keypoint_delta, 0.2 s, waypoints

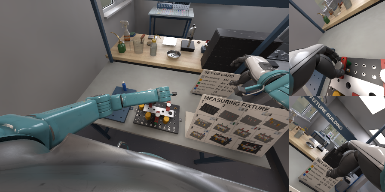R 378 275 322, 14 83 54, 20 -56 80, 65, tips 15 6 125, 24 87 125, 7 87 126. L 48 560 376, 1 100 0, 52 -1 -86, 33, tips 15 -23 124, 24 -71 125, 6 -70 125. Base. Head 14 53. Camera 660, 0 80 60, 100 0 0

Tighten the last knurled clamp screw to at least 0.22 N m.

R500500500499502496501497504t500500500i500500500m500500500 L502500498501501510489499490t500500500i500501500m500501500 B500500500
